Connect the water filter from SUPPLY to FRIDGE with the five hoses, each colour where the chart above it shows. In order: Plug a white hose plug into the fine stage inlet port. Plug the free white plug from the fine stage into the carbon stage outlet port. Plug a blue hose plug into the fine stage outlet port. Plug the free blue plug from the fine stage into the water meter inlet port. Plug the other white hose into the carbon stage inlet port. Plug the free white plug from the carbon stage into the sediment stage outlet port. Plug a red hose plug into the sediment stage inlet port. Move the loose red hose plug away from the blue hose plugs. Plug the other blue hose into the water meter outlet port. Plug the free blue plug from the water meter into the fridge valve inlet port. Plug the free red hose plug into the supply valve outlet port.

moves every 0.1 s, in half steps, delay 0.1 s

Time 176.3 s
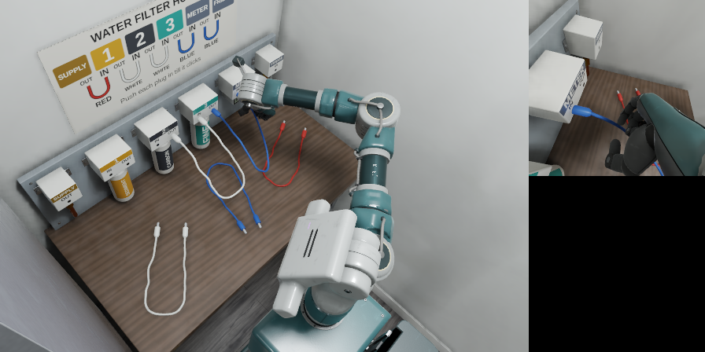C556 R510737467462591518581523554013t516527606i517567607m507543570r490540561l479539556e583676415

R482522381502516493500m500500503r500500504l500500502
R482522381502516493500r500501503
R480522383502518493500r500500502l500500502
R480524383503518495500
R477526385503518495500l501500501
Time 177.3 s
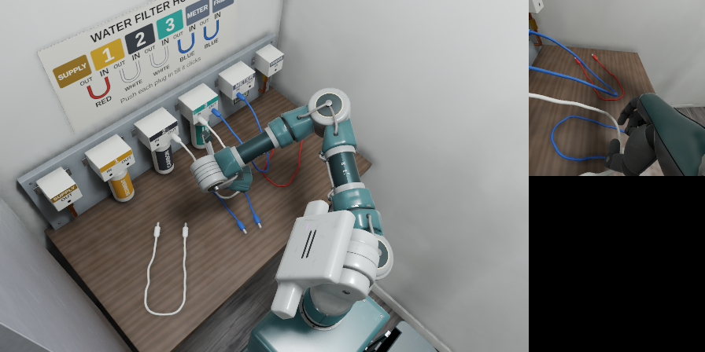C556 R497750413480592534595510530013t517527606i517567608m507543574r490541566l479539559e555674414

R435550416503518495500e375512459
R431552420505518493500e376528451
R431556420503516495500
R430554422503514495500
R433550426505514496500
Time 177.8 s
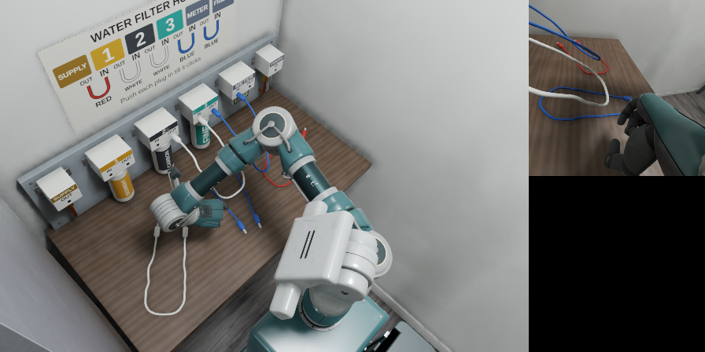C556 R481763393490591540599504516013t517527606i517567608m507543574r490541566l479539559e524681404

R439546431505514496500
R448538442503512498500
R461530454503510498500
R479516473
R493506488
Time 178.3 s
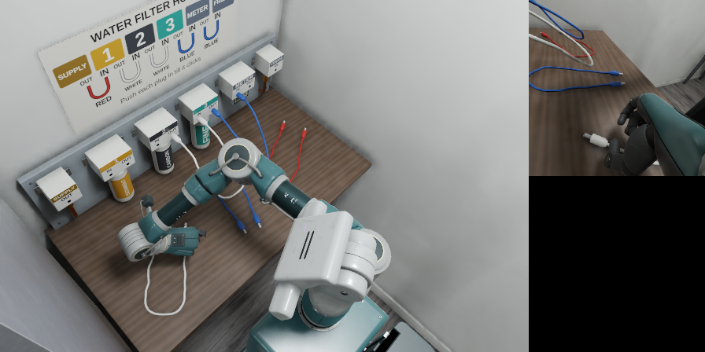C556 R468773379498590543600500505013t517527606i517567608m507543574r490541566l479539559e505693390

hold
hold
hold
hold
R501500502
hold
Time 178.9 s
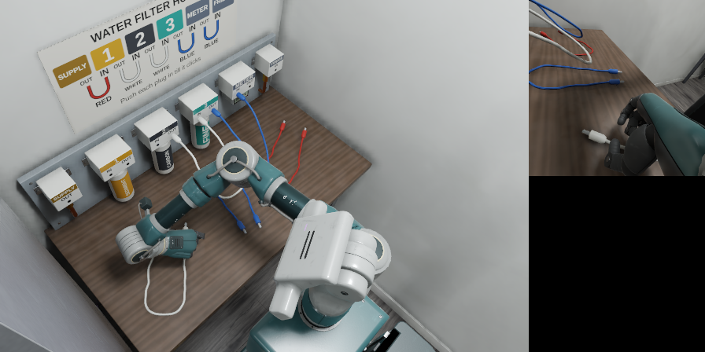C556 R468773379498590543600500505013t517527606i517567608m507543574r490541566l479539559e504694389

hold
hold
R497512510
R496526524
R496534527
R496532521
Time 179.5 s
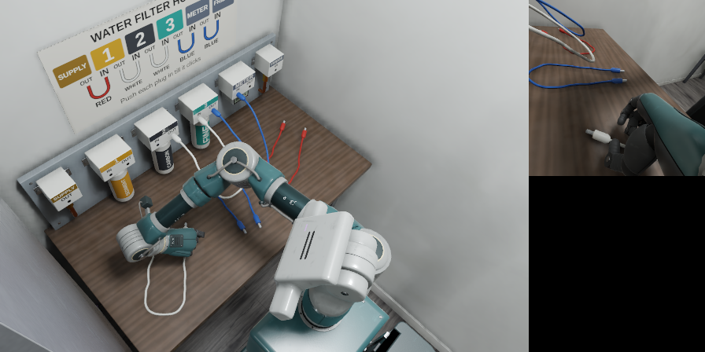C556 R467776381498590543600500505013t517527606i517567608m507543574r490541566l479539559e505696389

R497526512500500500500
R499524508
R501522504
R501520502
R500514500
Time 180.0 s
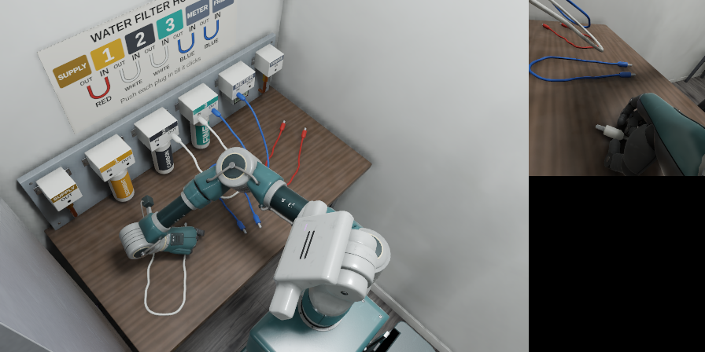C556 R467783385498590543600500504013t517527606i517567608m507543574r490541566l479539559e504700388

hold
hold
Rt500502501i500497500
Rt501504501i501495500
hold
